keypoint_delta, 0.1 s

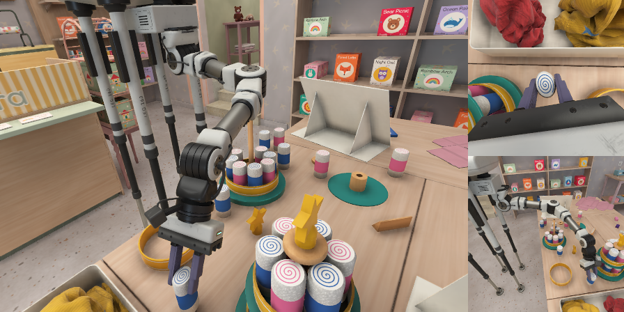R -120 416 285, -21 86 -46, -90 0 43, 33. Base. Camera 1274, -3 49 87, 100 6 0

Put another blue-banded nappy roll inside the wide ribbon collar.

R514477537484500503496500507 B500500500
